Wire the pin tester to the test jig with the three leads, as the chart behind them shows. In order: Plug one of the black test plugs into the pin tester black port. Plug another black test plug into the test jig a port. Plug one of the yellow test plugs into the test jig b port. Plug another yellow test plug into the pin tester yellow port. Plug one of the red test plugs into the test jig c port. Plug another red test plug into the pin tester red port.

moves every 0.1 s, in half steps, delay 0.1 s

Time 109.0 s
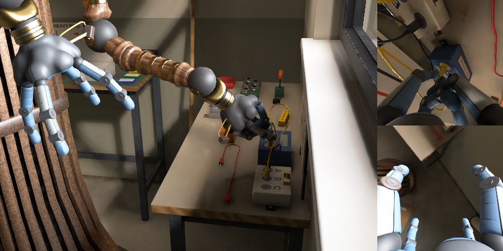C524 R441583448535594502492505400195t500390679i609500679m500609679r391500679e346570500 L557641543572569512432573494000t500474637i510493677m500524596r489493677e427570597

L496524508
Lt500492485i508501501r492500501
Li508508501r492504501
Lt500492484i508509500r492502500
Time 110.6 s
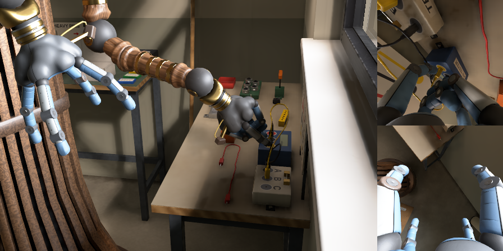C524 R442582448535594502492505400195t500390679i609500679m500609679r391500679e346570500 L553641543570570512430571494000t500474637i522500679m500524595r478500679e424571598

L439462482463488515500e452498514
L448470477452486520500
L460478473450484521500
L467484471451484523500
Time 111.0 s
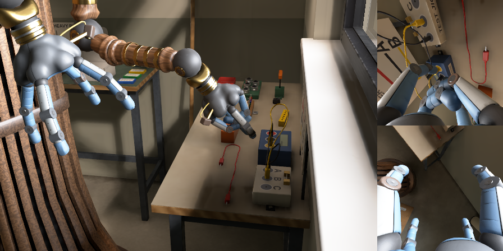C524 R441582448535594502492505400195t500390679i609500679m500609679r391500679e346570500 L540634538562579496425558469000t500474637i522500679m500524595r478500679e413570602

L471490470450484527500
L475492468451484531500
L477494468454484532500
L480498466456482533500
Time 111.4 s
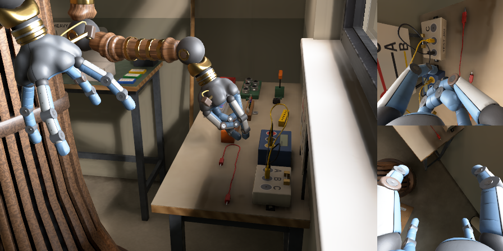C524 R442582448535594502492505400195t500390679i609500679m500609679r391500679e346570500 L533632530547584473422526443000t500474637i522500679m500524595r478500679e411570603

L484500465457482535500
L484502465461480540500
L484502463464480544500
L484504463469480546500
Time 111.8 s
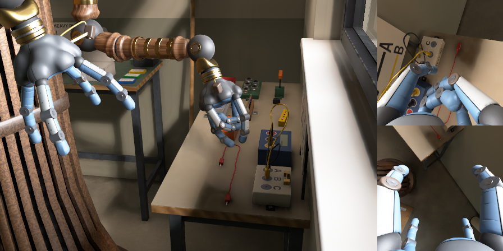C524 R442582448535594502492505400195t500390679i609500679m500609679r391500679e346570500 L529633521530583453430485430000t500474637i522500679m500524595r478500679e414570601

L484506463472478549500
L484514463475476551500
L484522465477476552500
L485532467480476553500
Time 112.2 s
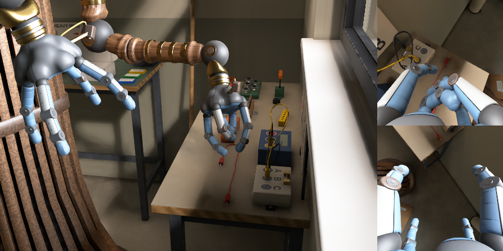C524 R442582448535594502492505400195t500390679i609500679m500609679r391500679e346570500 L525635512509579439456449426000t500474637i522500679m500524595r478500679e423571599

L486544471484476552500
L491554480489480542500
L496552489492488528500
L497532497496494514500
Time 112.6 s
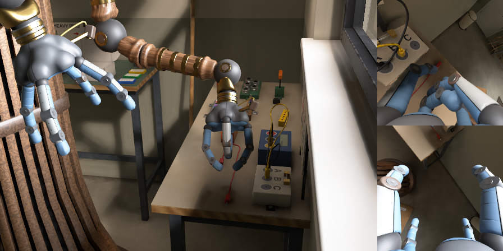C524 R442582448535594502492505400195t500390679i609500679m500609679r391500679e346570500 L523645506494572431489430429000t500474637i522500679m500524595r478500679e433570597

L498512501
hold
hold
hold
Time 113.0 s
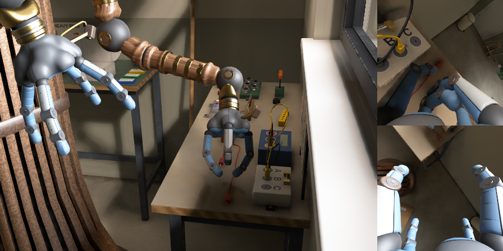C524 R442582448535594502492505400195t500390679i609500679m500609679r391500679e346570500 L523648505492571430493429430000t500474637i522500679m500524595r478500679e436570596

hold
L496518482499498498500
L495538466499496498500
L492542463502496499500
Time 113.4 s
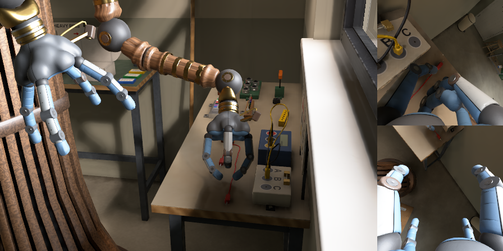C524 R442582448535594502492505400195t500390679i609500679m500609679r391500679e346570500 L522651503493571429493429430000t500474637i522500679m500524595r478500679e437570596

L493536466502496499500
L495528472
L496520480
L496510489
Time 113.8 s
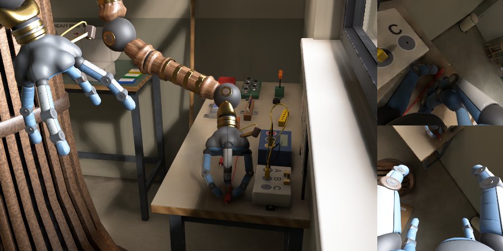C524 R442582448535594502492505400195t500390679i609500679m500609679r391500679e346570500 L522659495494571430495430429000t500474637i522500679m500524595r478500679e441569593

L499502496
hold
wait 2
L498500501i492500499r508500499
hold
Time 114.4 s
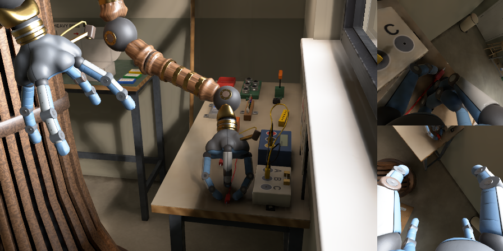C524 R442582448535594502492505400195t500390679i609500679m500609679r391500679e346570500 L522660494495571430494430429000t500474637i522500679m500524595r478500679e443569593

Li492500499r508500499
Li491500498r509500499
Li491500498r509500498
Li492500499r509500498
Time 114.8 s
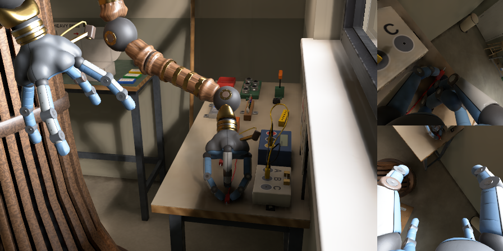C524 R442582448535594502492505400195t500390679i609500679m500609679r391500679e346570500 L522660494495571430494430429000t500474637i515500678m500524595r485500679e443569593

Li490500497r512500495
Li489500496
L498500501i489500495r512499494
hold
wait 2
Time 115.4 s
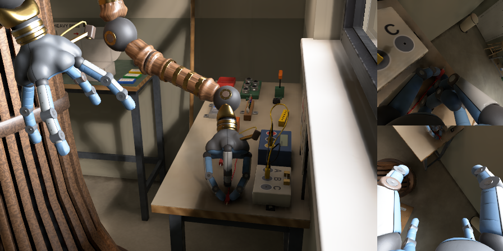C524 R442582448535594502492505400195t500390679i609500679m500609679r391500679e346570500 L522660494495571430494430429000t500474637i514501681m500524596r486501680e442569593

L498510501
L498518501
L496520501
L497518499500500500500i491496495r512495494
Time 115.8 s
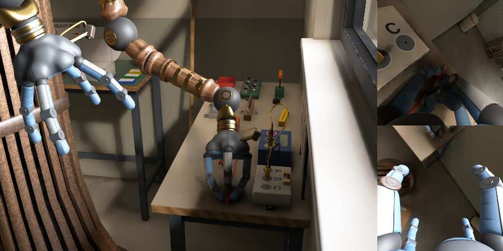C524 R441582448535594502492505400195t500390679i609500679m500609679r391500679e346570500 L522661495495571429494429430000t500474637i513504680m500524595r486505680e443569592

L497506497i490495495r512494494
L496492495504502499500
L496468495510508492500i490496495r512495494
L497448497518514484500t500492485i489500495r512499494
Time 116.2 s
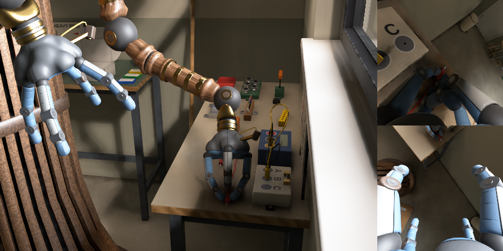C524 R442583448534594502492505400195t500390679i609500679m500609679r391500679e346570500 L522660494494572431493430429000t500474637i514501680m500524596r486501680e443569592

L497444499525522473500
L499452498531530467500
L501460496535532465500
L504464494537532467500
